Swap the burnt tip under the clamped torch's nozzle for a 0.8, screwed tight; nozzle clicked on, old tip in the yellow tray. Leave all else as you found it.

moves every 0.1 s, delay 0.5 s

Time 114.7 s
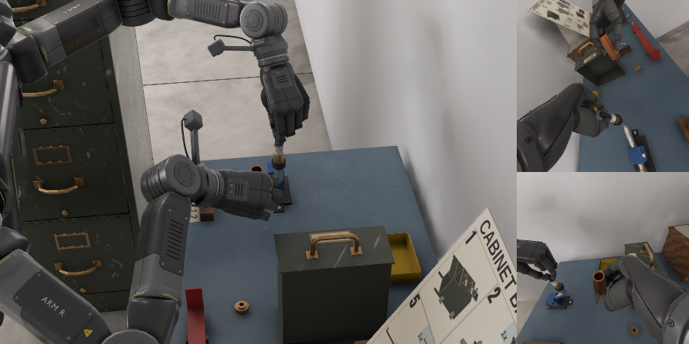C539 R494734534513570571598500482020t515529625i521564625m504564625r488559622l472561610e451726430 L504740577500600501457499590000t513464624i516442625m506456571r490460562l479460557e432694642

L499498500500451500500m500500497l500499498
L499498500500445500500t504490497i502511496r499499499
L499498500500441500500t504489497i502512496m500499498e525483458
L500498499500436500500t504490497i502510496r499499499l500499499
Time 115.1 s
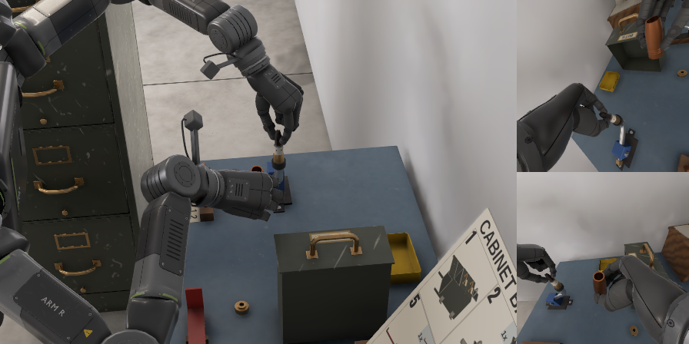C539 R494734534513570571598500482020t515529625i521564625m504564625r488559622l472561610e451726430 L504739577500600500413500549000t514464624i516442625m506456567r491460559l479460554e427683643

L500498499500437500500t503488496i501511496r500498499
L499498499500436500500e528501446
L499498500500437500500t504487496
L499498500500436500500e522512450
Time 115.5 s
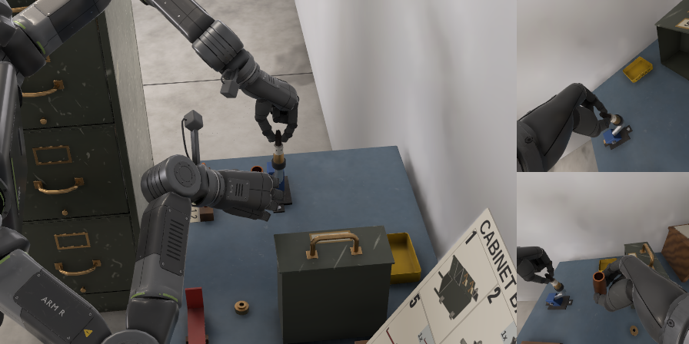C539 R494734534513570571598500482020t515529625i521564625m504564625r488559622l472561610e451726430 L504739578499600500401499488000t514464624i516442625m506456564r490459557l479459552e431678636

L500498500500436500500
L500498500500441501500e516519455
L499498500500447501500e511513457
L499498500499463500500
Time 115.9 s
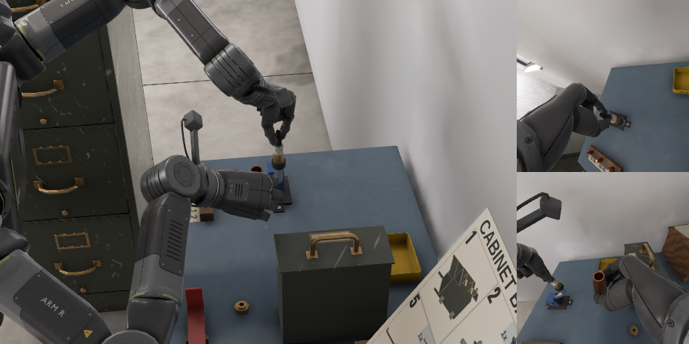C539 R494734534513570571598500482020t515529625i521564625m504564625r488559622l472561610e451726430 L504739577500600499443499418001t514465624i516443625m506455563r490457556l478458551e441675618

hold
hold
hold
L499498501500500500500t504491497i502510497
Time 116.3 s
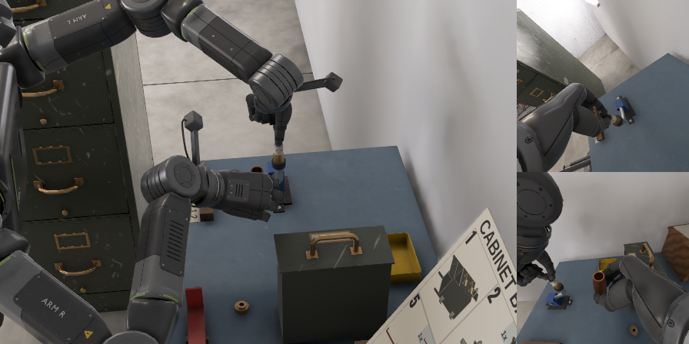C539 R494734533513570571598500482020t515529625i521564625m504564625r488559622l472561610e451726430 L504739577500600500521500402001t514464624i516442625m506455563r490457556l478458551e448681600

Lt504495498i501506498
Lt504496499i501504499m500500501r500500501l500501501
L499499501499501500500t502497499i500503499
L499499501499505500500t499499500i500501500m500501500r500500499l500499500e498494501
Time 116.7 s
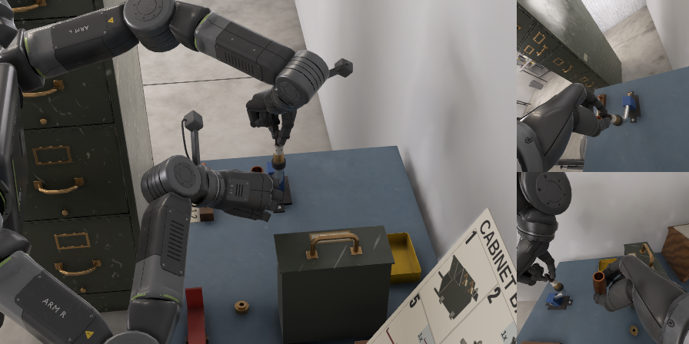C539 R494734534513570571598500482020t515529625i521564625m504564625r488559622l472561610e451726430 L504739577500600500551500414000t514464624i516442625m507455563r490457556l478458551e450683593

L499499501500510500500t498500500i499500500m500500499r500500499l500499499
L499498501500515500500t499501500i500499500
L499499501500523500500t499502500i500498500
L499499501500536499500t500503500
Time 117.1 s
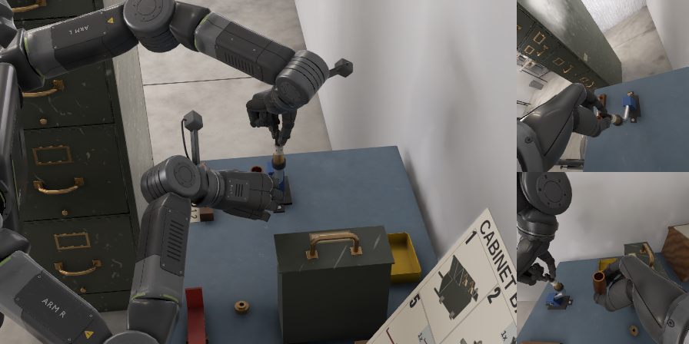C539 R494734533513570571598500482020t515529625i521564625m504564625r488559622l472561610e451726430 L504739577500600500551500414001t516464624i516441625m507455563r490457556l478458551e450683592

L498499501500548499500t500503500i500497500
L498498501500557500500m500500501r500500501l501500501e482477538
L498498501500560500500t500502500m500500502r500501504l500501501
L499499500500562500500m500501507l500501504e478487546
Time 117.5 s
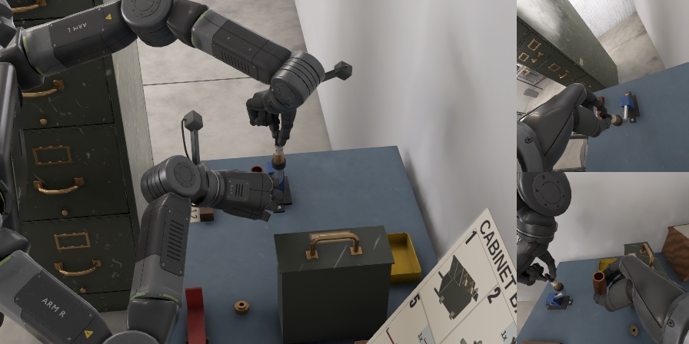C539 R494734533513570571598500482020t515529625i521564625m504564625r488559622l472561610e451726430 L505739577500600500541500409003t515465624i515440626m507455563r490457556l478458551e449680594

L498500500499562500500m500501504r500502507l501502506
L498499500499563500500m500501507r500501504l501501504e474501552
L498499501499563500500m500500505r500500504
L499499501500560500500m500500505r500500502l500500502
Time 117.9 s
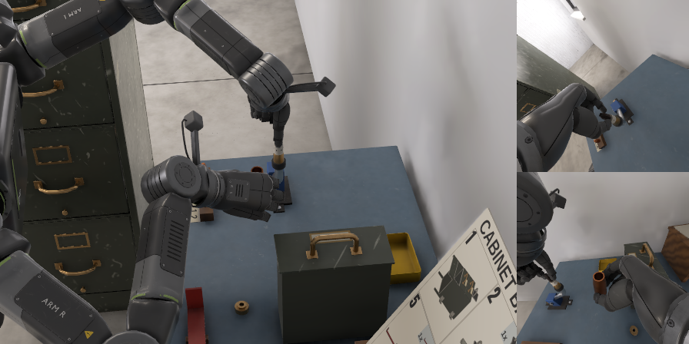C539 R494734533513570571598500482020t515529625i521564625m504564625r488559622l472561610e451726430 L505739577500600500485500401008t515469624i516437626m507455563r490457556l478458551e444673605

L499500501500557500500e479519539
L500499501499552499500r500500502
L500499501499547500500m499500501r500500502
L500499501499543500500l500501501
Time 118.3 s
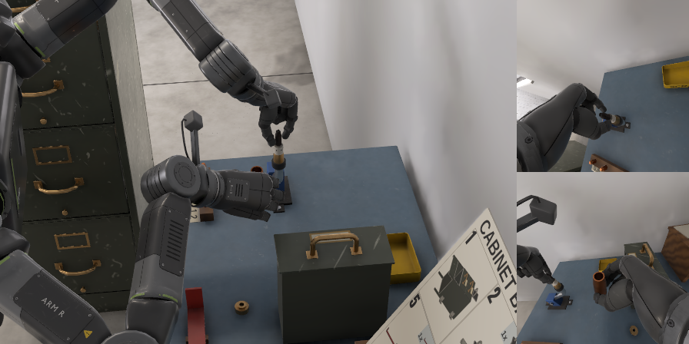C539 R494734533513570571598500482020t515529625i521564625m504564625r488559622l472561610e451726430 L504739577500600500417499444009t515470624i516436626m507456569r490459563l478460556e436670624

L499499500500543500500m500500501r500501501e503536511
L499500500500544500500
L499500501500546500500l501500501
L500498500500548500500
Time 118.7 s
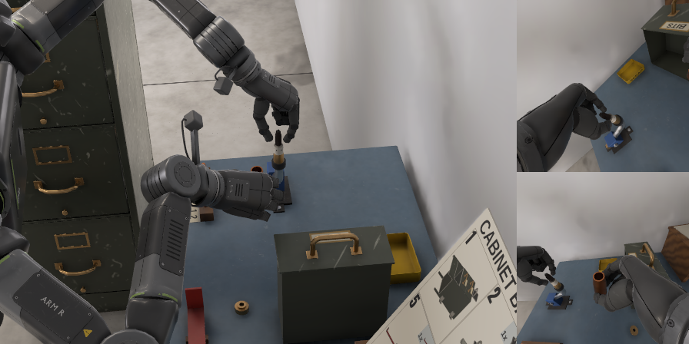C539 R494734534513570571598500482020t515529625i521564625m504564625r488559622l472561610e451726430 L504739577500600500402500518009t515470624i516436626m507456573r490459565l478460558e428676639

L499499500500551500500
L498500499500556500500
L499500499499560499500
L499499499499559499500e537503443
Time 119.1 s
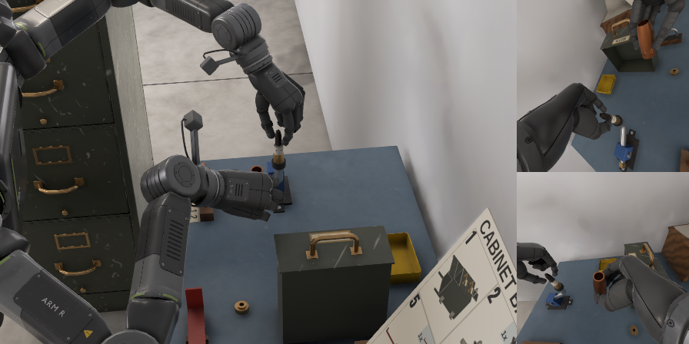C539 R494734534513570571598500482020t515529625i521564625m504564625r488559622l472561610e451727430 L504739577499600500427499569009t515470624i516436626m506456574r490460566l478461559e428688644

L499499499500553500500
L498498499501535500500
L498499500501516500500
hold
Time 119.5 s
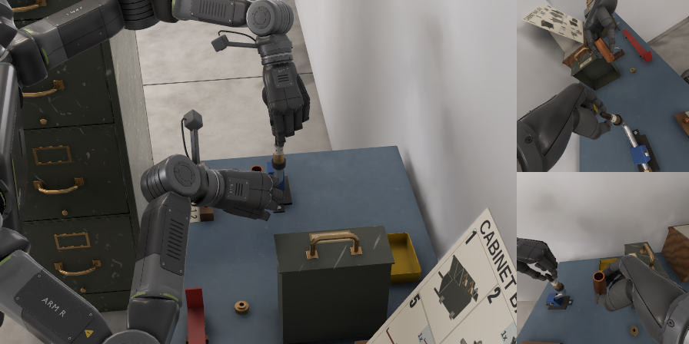C539 R494734534513570571598500482020t515529625i521564625m504564625r488559622l472561610e452726430 L504739578499600500485500599009t515470624i516436626m507456574r490460567l479461560e436698637

hold
hold
hold
L499499500501499499500t500499500i500504499
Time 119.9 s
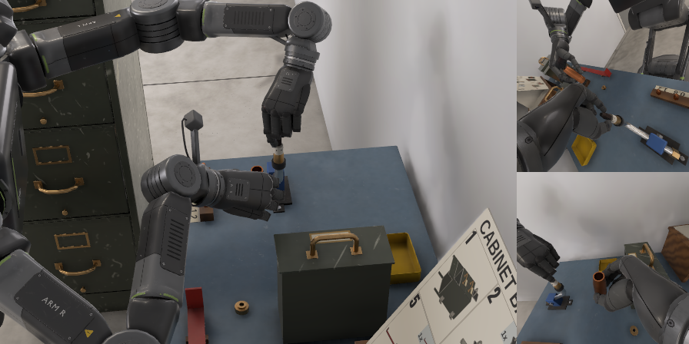C539 R494734534513570571598500482020t515529625i521564625m504564625r488559622l472561610e451726430 L504739577499600498550502586009t515470624i516436626m507456574r490460567l479461560e447699617

L499499500501498499500t500496500i500506499
L498499501500495500500i500506500
L498499500500492500500t500496500
L499499500500487500500t500496500i500499500
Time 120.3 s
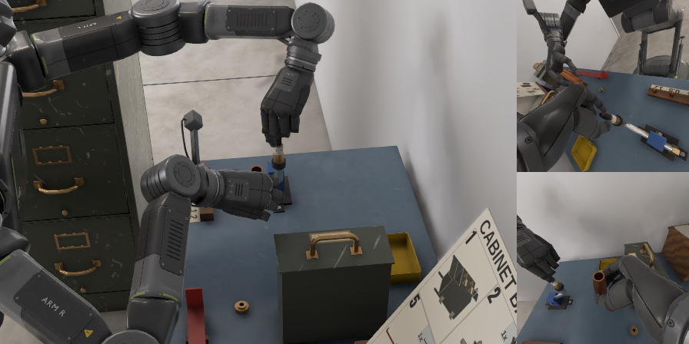C539 R494734534513570571598500482020t515529625i521564625m504564625r488559622l472561610e451726430 L504739577499600499553501585009t515470624i516436626m507456574r490460567l479461560e448699615

L499499500500481500500t500498500
L499499501500468500500t500496499i501506498m500500499r500500499l500500499e482500535
L498499501500456500500t501492497i502512497m500500497r500500497l500500497
L498498501500446499500t501488496i502515496e467493549
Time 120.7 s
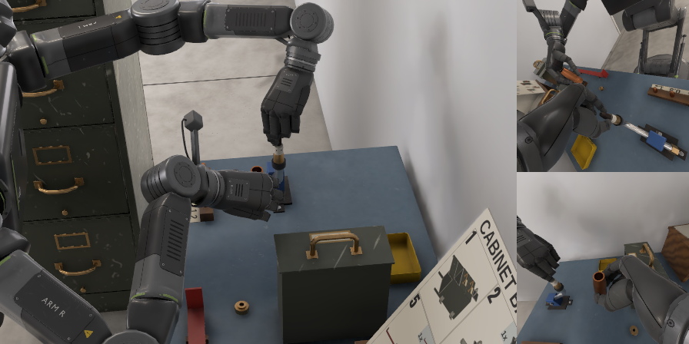C539 R494734534513570571598500482020t515529625i521564625m504564625r488559622l472561610e451726430 L504739577500600500550500587003t515466624i516441626m507456574r490460567l479461560e447699618

L498498501499443499500t502488496m500500497r500500497
L498498501499445499500m500500497r500500497l501500498e470478532
L499499501499449500500m500500497l501499498
L499499500500453500500m500500497r500500497l501499498e483466509
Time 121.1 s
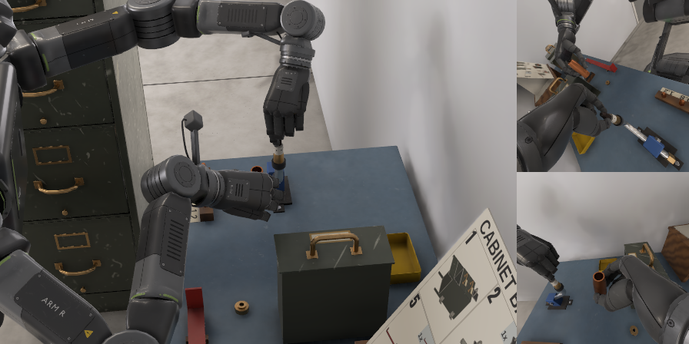C539 R494734534513570571598500482020t515529625i521564625m504564625r488559622l472561610e451726430 L505739577500600500528500596002t515465624i516441625m507456574r490460566l479461560e444699625

L498499500500454500500m500500497r500500497l500500498
L498498500500455499500
L498499500500456500500m500500497r500500497l500500498
L499499500501454500500e508486486
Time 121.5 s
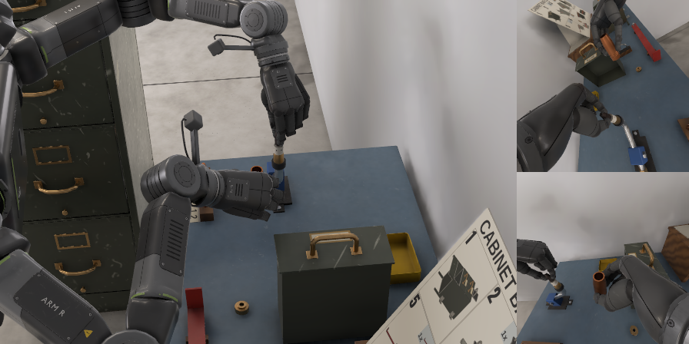C539 R494734534513570571598500482020t515529625i521564625m504564625r488559622l472561610e451726430 L505739577500600500457500590000t514465624i516442626m507456571r491460563l479460557e432695642

Rt501517495i499491498m501495498 L499499500501452500500m500500497r499499498l500499498e515495482
L499499500501447500500
L499499500501442500500
L499498499502438501500t503489497i502514495m500499499r500498499l500499499e529488452
